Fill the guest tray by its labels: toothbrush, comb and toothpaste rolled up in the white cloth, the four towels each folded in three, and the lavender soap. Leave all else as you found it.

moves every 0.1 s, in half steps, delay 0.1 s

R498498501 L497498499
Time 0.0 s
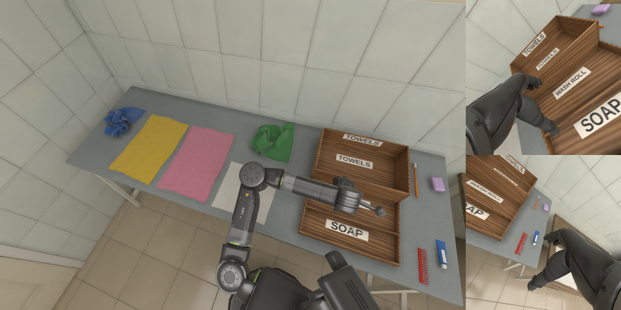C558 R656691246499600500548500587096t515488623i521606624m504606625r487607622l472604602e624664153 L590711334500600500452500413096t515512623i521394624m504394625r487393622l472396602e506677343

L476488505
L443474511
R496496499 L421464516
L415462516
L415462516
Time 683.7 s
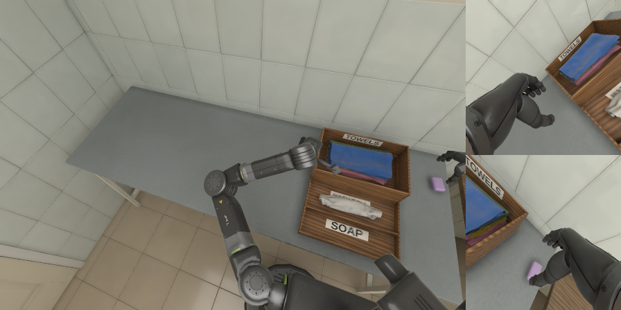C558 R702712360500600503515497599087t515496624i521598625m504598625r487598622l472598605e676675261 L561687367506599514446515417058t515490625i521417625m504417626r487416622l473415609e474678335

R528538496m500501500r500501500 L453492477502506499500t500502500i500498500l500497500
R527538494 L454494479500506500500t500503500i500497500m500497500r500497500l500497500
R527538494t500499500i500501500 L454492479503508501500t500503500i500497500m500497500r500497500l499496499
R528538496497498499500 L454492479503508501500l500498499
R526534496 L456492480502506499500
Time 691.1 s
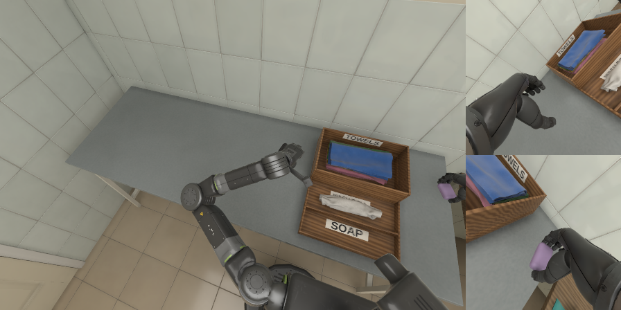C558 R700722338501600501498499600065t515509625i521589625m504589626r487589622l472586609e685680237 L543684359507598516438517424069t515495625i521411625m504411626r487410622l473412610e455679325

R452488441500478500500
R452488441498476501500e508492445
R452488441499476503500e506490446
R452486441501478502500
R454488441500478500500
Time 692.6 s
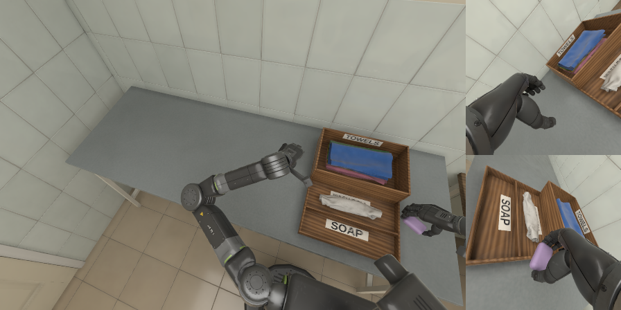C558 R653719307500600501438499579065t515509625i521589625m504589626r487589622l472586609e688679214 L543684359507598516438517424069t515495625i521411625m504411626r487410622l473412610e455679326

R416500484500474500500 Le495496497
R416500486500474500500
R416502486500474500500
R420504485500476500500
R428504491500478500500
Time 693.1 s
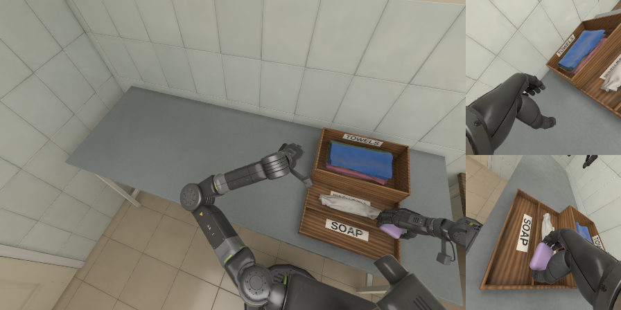C558 R630720303500600501421499562065t515509625i521589625m504589626r487589622l472586609e688679221 L543685359507598516438517424069t515495625i521411625m504411626r487410622l473412610e455678325

R437508499499482503500
R440508504499482503500
R441510506500482500500
R442510503502482499500
R442510501500484500500
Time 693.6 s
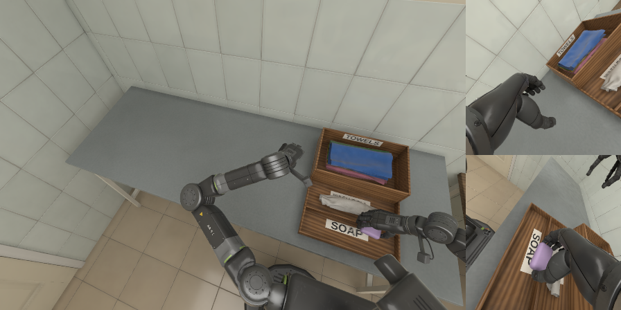C558 R612723304499600501411499545065t515509625i521589625m504589626r487589622l472586609e686682236 L543685359507598516438517424069t515495625i521411625m504411626r487410622l473412610e455678325

R442508501501484502500
R444510503501484502500e483502552
R463514501500490500500
R484518501
R494522500t499514499m500495499r501498500
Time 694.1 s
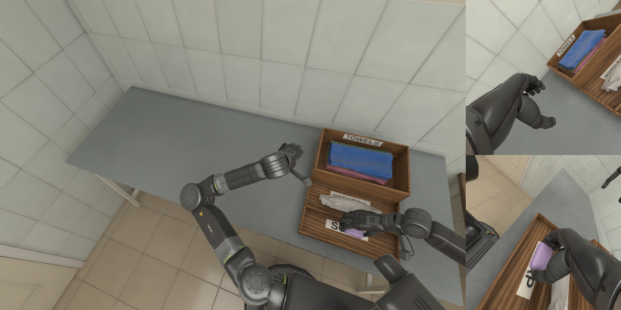C558 R601728305499600500407499536065t515509625i521589625m504589626r487589622l472587609e682684247 L543685359507598516438517424069t515495625i521411625m504411626r487410622l473412610e455678325

R494520500
R494520500
R494520500
R497512499
R499502498
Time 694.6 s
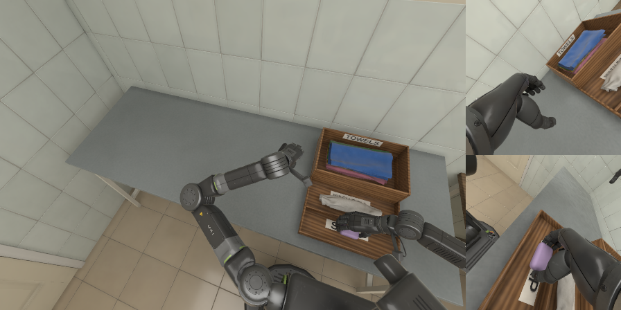C558 R599733305499600500407499536065t515509625i521589625m504589625r488590622l472587609e682687248 L543685359507598516438517424069t515495625i521411625m504411626r487410622l473412610e455678325

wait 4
R502498499
hold
hold
hold
R499506498
R499514498
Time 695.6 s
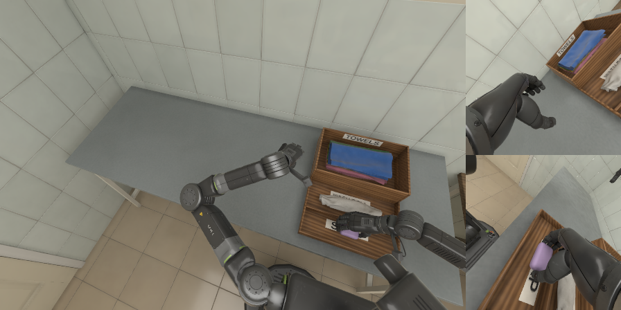C558 R600733305499600500407499536065t515509625i521589625m504589625r488590622l472587609e682687247 L543685359507598516438517424069t515495625i521411625m504411626r487410622l473412610e455678325

R499518498
R499516496
R499516496
R499516498t501514499r500498500
R499514498
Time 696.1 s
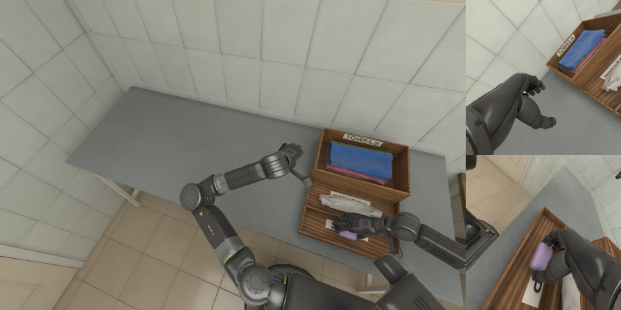C558 R599738305499600500407499536065t515509625i521589625m504589625r488590622l472587609e682689247 L543685359507598516438517424069t515495625i521411625m504411626r487410622l473412610e455678325

R499510498
R499508498
R501506497
hold
hold
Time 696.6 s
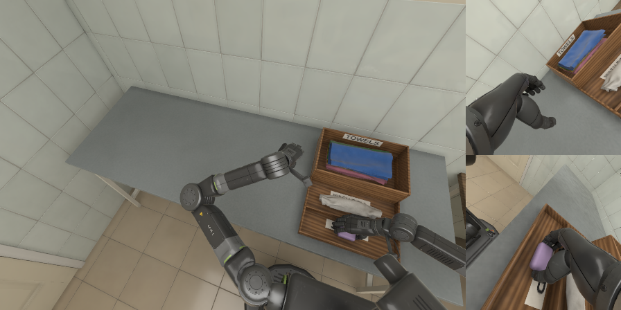C558 R599741305499600500407499536065t516509625i521589625m504589625r488589622l472587609e681690247 L543685359507598516438517424069t515495625i521411625m504411626r487410622l473412610e455678325

R499498498
hold
Rt500511500i500494501m500496500
Rt500504500i500498500m500499500r500499500
Rt500499500i500501500m500501500r500501500
Rt500499500m500501500r500502500l500502500
Ri500501500m500501500
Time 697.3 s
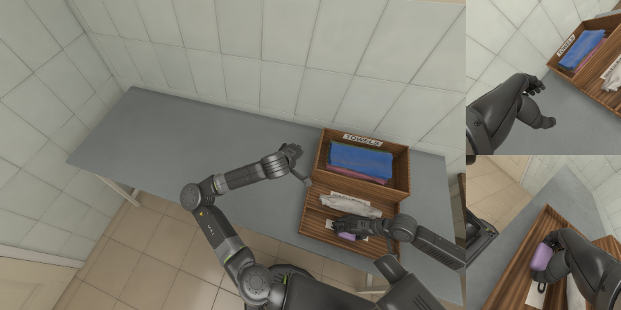C558 R599741305499600500407499536068t516507625i521591625m504591625r488590622l472587609e681691247 L543685359507598516438517424069t515495625i521411625m504411626r487410622l473412610e455678325

Rt500499500i500502500m500502500r500502500
Rt500495500i500505500m500505500r500505500l501502500
Rt500489500i500508500m500508500r500508500l501507497
Ri500505500m500505500r500505500l500508497
Rt500494500i500501500l500507497
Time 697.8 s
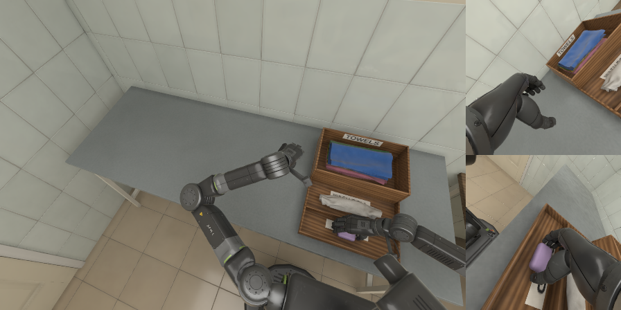C558 R599741305499600500407499536085t515498625i521598625m504598625r487598622l473594607e681691247 L543685359507598516438517424069t515495625i521411625m504411626r487410622l473412610e455678325

Ri500499500
hold
hold
R499484498
R499470498
R499464498
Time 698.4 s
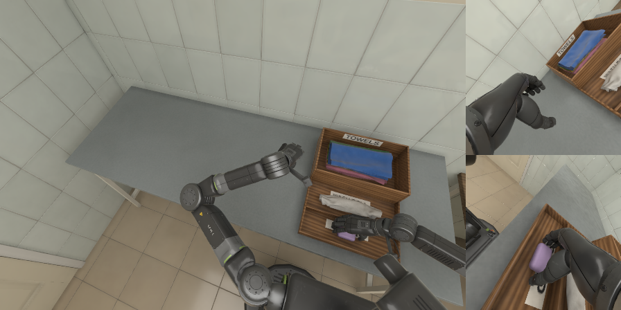C558 R599739305499600500407499536086t515496625i521597625m504598625r487598622l472598606e682689247 L543685359507598516438517424069t515495625i521411625m504411626r487410622l473412610e455678325

R499464498
R501464497
R502464499
R499466498500498500500
R501464497500500500500e504480499
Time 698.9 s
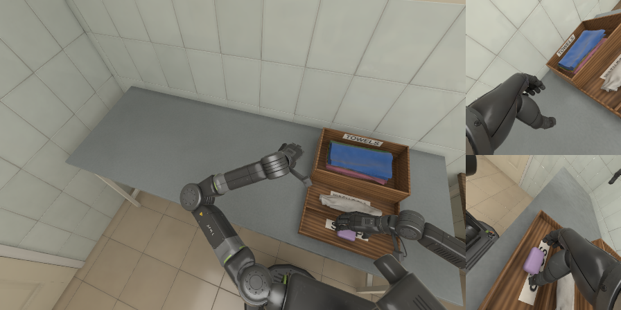C558 R600730305499600500407499536086t515496625i521597625m504598625r487598622l472598606e682686248 L543685359507598516438517424069t515495625i521411625m504411626r487410622l473412610e455678325

R518456490501504502500e509474481
R536450482501510502500
R545448476501512502500
R545446476503512501500
R545446478501512502500
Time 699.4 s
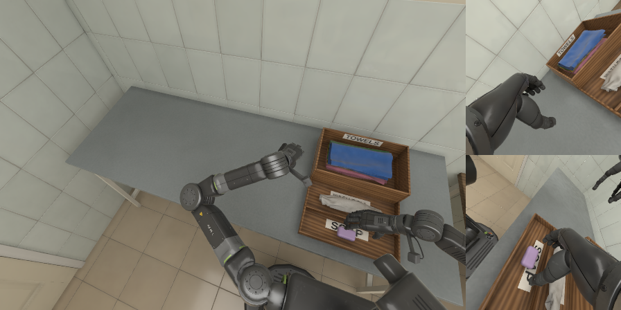C558 R607718302498600501409497542086t515496625i521597625m504598625r487598622l472598606e686680237 L543685359507598516438517424069t515495625i521411625m504411626r487410622l473412610e455678325

R546444479501512502500
R544446480501510504500 L499498498
R545448478501512504500
R557460474501514502500
R569472472503518501500
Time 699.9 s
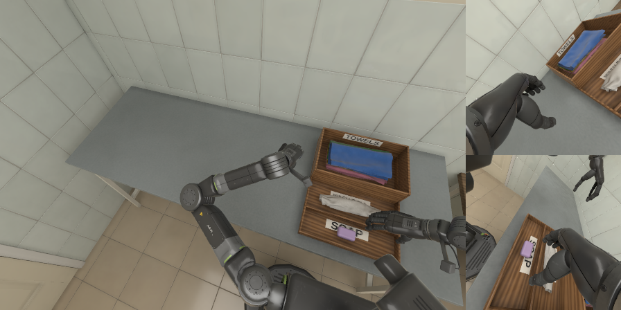C558 R619704296495600503415494552086t515496625i521597625m504598625r487598622l472598606e688676221 L543685359507598516438517424069t515495625i521411625m504411626r487410622l473412610e455678325

R577480472503520501500
R577480470501520504500
R575480471501518504500
R577480472503518501500
R577480472503520501500
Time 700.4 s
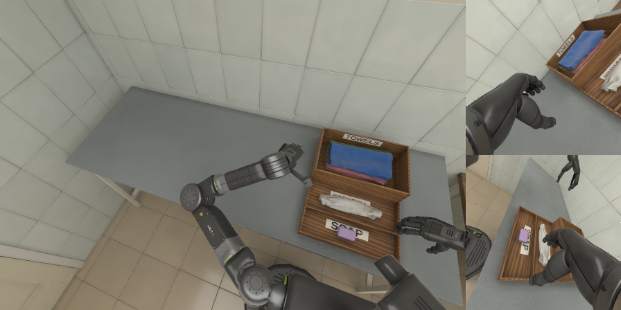C558 R638699289493600506424491564086t515496625i521597625m504598625r487598622l472598606e686676204 L543684359507598516438517424069t515495625i521411625m504411626r487410622l473412610e455678325

R575480472503520501500
R575480471501520502500
R575478472501520502500
R575478472503518503500
R569480474503518501500
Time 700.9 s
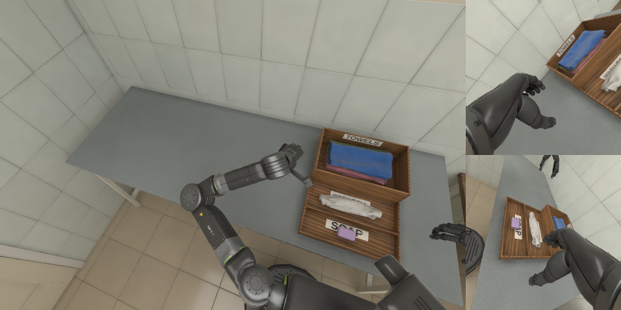C558 R660694281492599510439487578086t515496625i521597625m504598625r487598622l472598606e681675186 L543684359507598516438517424069t515495625i521411625m504411626r487410622l473412610e455678325

R545488484e495504483
R515496495500504500500e499506498
hold
hold
R496498501
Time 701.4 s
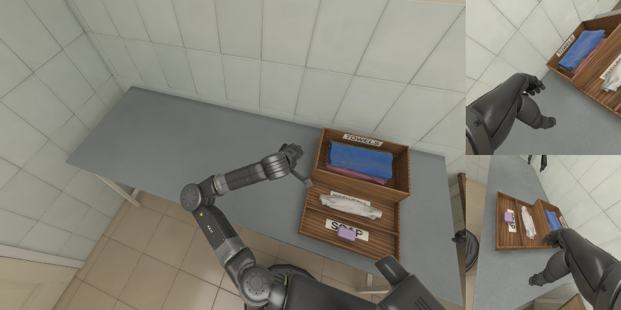C558 R668692279492599512444486582086t515496625i521597625m504598625r487598622l472598606e680675184 L543684359507598516438517424069t515495625i521411625m504411626r487410622l473412610e455678325

hold
R496498501
hold
R497498503
hold
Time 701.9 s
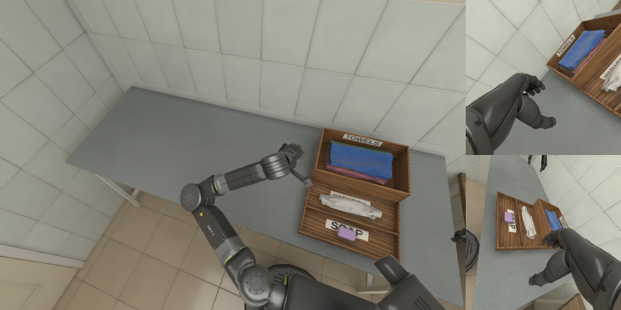C558 R668692279492599512444486582086t515496625i521597625m504598625r487598622l472598606e680675184 L543684359507598516438517424069t515495625i521411625m504411626r487410622l473412610e455678325

hold
hold
hold
hold
hold
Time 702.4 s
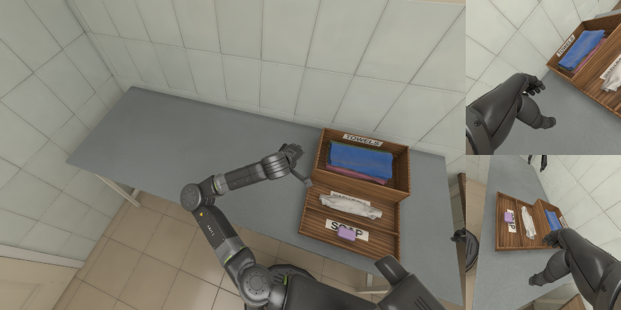C558 R668692279492599512444486582086t515496625i521597625m504598625r487598622l472598606e680675184 L543684359507598516438517424069t515495625i521411625m504411626r487410622l473412610e455678325

hold
hold
hold
hold
hold
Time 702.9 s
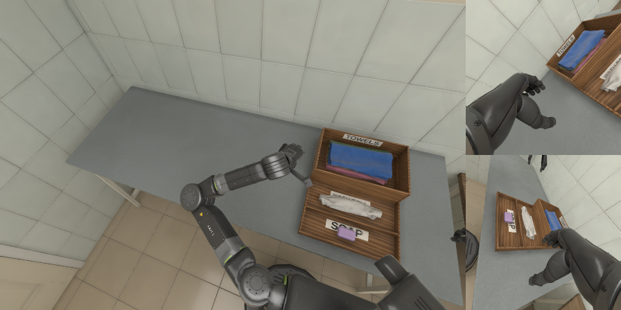C558 R668692279492599512444486582086t515496625i521597625m504598625r487598622l472598606e680675184 L543684359507598516438517424069t515495625i521411625m504411626r487410622l473412610e455678325

done
